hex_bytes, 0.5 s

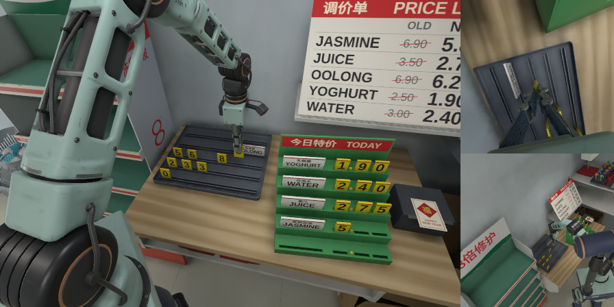R -1 546 623, 1 100 2, -24 2 -97, 5. Base. Camera 658, -4 68 73, 100 5 0

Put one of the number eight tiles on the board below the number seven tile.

B31B614267EF8047BEFFF800800800
